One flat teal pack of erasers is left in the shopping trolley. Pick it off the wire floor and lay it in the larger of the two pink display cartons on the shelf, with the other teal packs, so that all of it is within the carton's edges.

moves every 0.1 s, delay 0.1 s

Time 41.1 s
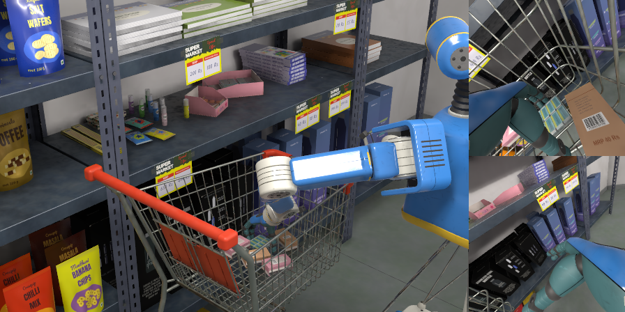C526 R580742723414550493511531594096t515488623i521606624m504606625e690754700 L518789686499600502570502428088t515510623i521406625m504409625e523687605

Lt500488503i500506501m500502500
Lt500481503i500510501m500504500
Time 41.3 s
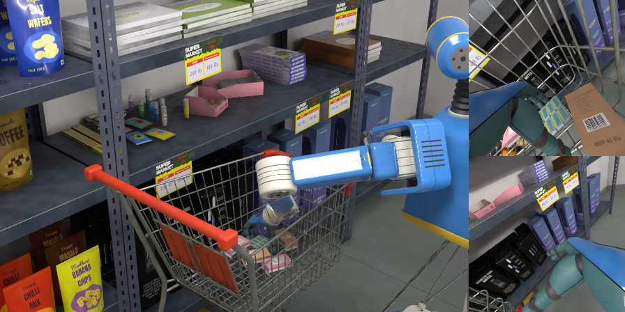C526 R580742723414550493511531594096t515488623i521606624m504606625e690754700 L518789686498600501570502428086t515510623i521407625m504410625e523687605

Lt500478503i500511501m500506500
R501500500 L500499500t501484502i500507500m500504500
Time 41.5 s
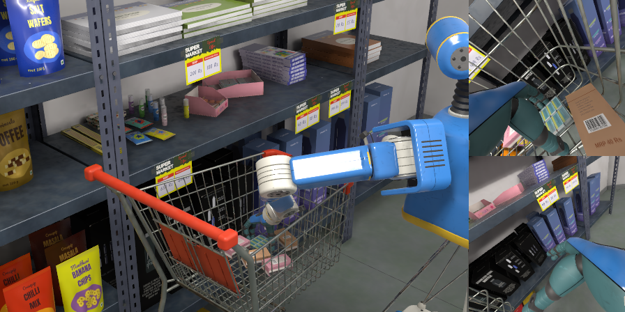C526 R580742723414550493511531594096t515488623i521606624m504606625e690754700 L518789686498600501570502428076t515503625i521413626m504412625e523686606

R504503497 L501497499501500500500t501488500i500507499m500504499e499496499
R508507494 L503490498t500492499i500508499m500503499
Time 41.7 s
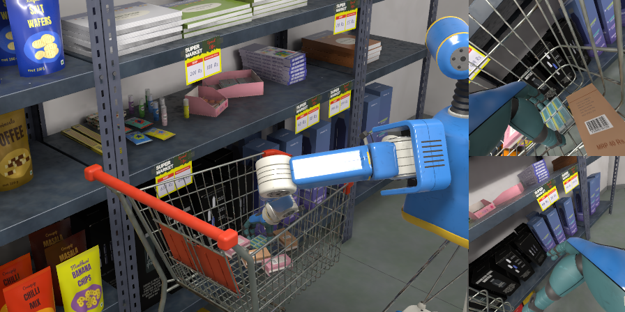C526 R580743724414550493511531594096t515488623i521606624m504606625e690754700 L517789686498600501570502428063t515493626i521415626m504415625e523686606

R512511491 L503483498501500501500t500492499m500504500
R516514488 L504476498502500502500t501490499i499509500m500505500
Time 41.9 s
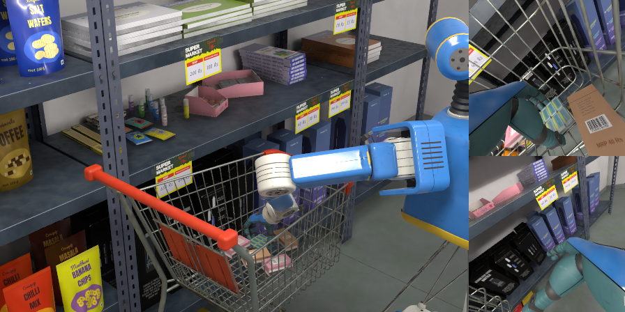C526 R581745722414550493511531594096t515488623i521606624m504606625e692755699 L518787686498600501570502428062t515493626i521416625m504415624e523685605

R519519486 L505468497503500503500t501488499i499510500m500506500
R522522484e534495484 L506462495503500503500t501487499
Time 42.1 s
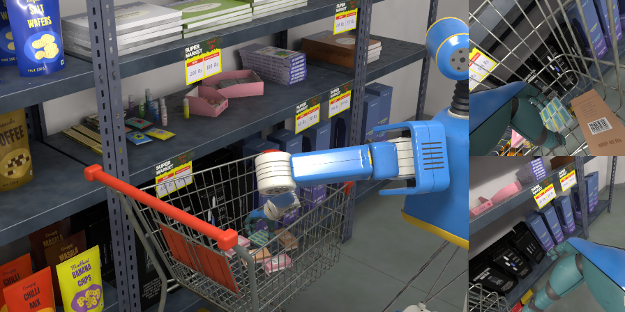C526 R585748720414550493511531594096t515488623i521606624m504606625e696755696 L518782686497600503570504428062t515493625i521416626m504416625e523683604

R523524483e536493484 L507455493504500504500t501485499i500510499m500506499
R524525482e536491483 L509450492504500505500i500510499
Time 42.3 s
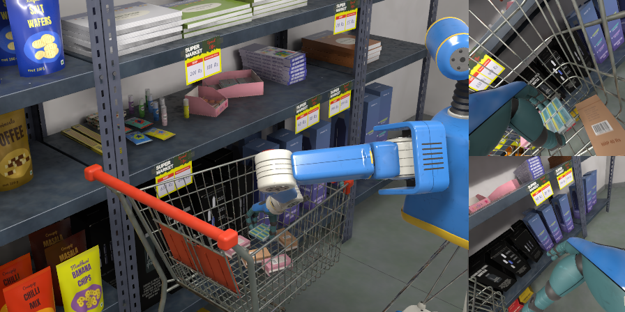C526 R589753717414550493511531594096t515488623i521606624m504606625e702754693 L519775685495600505569508428061t515493625i521417626m504417625e522679600

R523525482e533491482 L510447491505500505500
R523525483e531490482 L511444491506500506500
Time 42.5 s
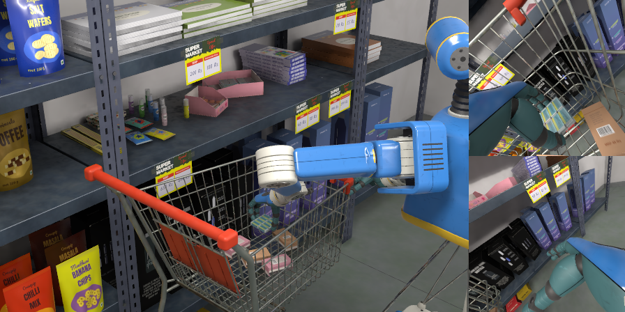C526 R593758713414550493511531594096t515488623i521606624m504606625e710752689 L521765683491599508569512429061t515493625i521417626m504417625e523674596

R521522485e527491484 L509442492507500506500
R518518487e522492487 L507441494507501507500
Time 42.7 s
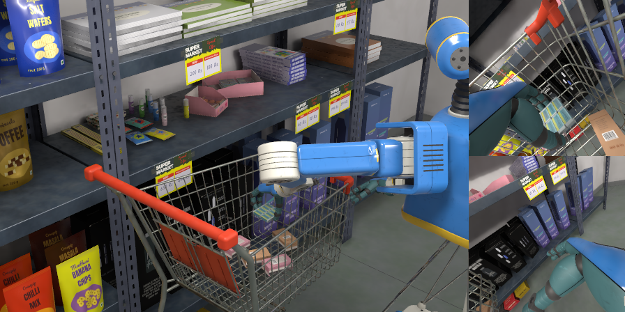C526 R597763710414550493511531594096t515488623i521606624m504606625e716750686 L523754681487598513569518429061t515493625i521417626m504417625e524669590

R514514489e516493490 L504441497507502507500
R511511492 L501442500507502507500
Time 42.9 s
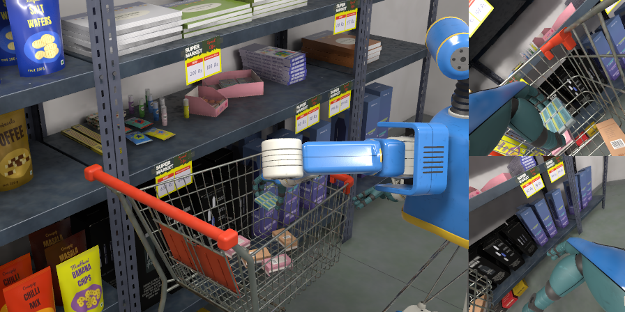C526 R601766707414550493511531595096t515488623i521606624m504606625e721749683 L523742680482597518567525430061t515493625i521417626m504417625e525664585

R506506495 L498442504508502507500
L496443506508503508500e511480483
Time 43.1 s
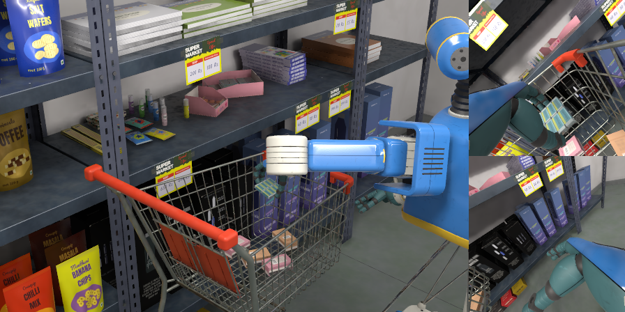C526 R602769706414550493511531595096t515488623i521606624m504606625e723747681 L523731681478595523565531430061t515493625i521417626m504417625e527659580

R501499500 L495448506508503507500e511481485
L495455505507503506500e510486488
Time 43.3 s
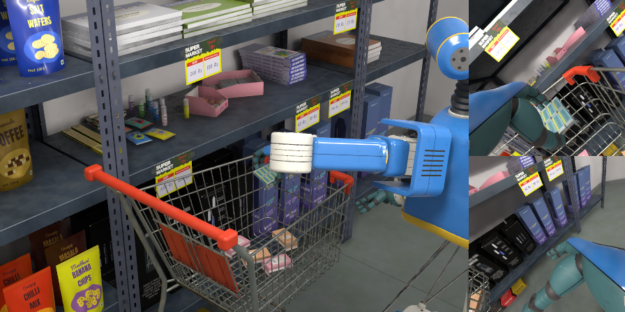C526 R603769705414550493511531594096t515488623i521606624m504606625e724747681 L522720682474592529561539431061t515493625i521417626m504417625e529655577

L497464504505502505500
L498473504504502504500
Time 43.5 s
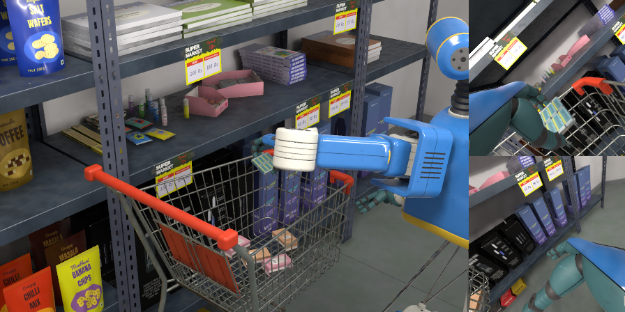C526 R603769706414550493511531594096t515488623i521606624m504606625e724747681 L521712683471590533559544432061t515493625i521417626m504417625e531652574

L499484502
hold
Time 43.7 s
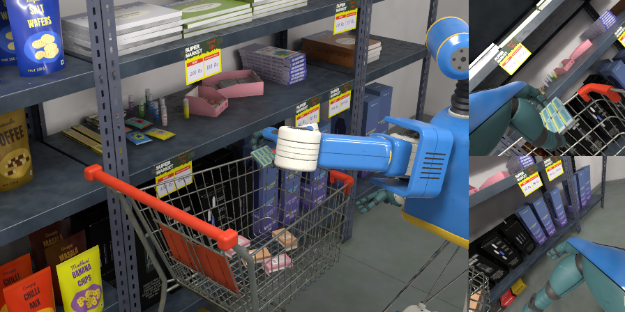C526 R603769706414550493511531594096t515488623i521606624m504606625e724747681 L520707684469588536557547432061t515493625i521417626m504417625e532651572

hold
hold
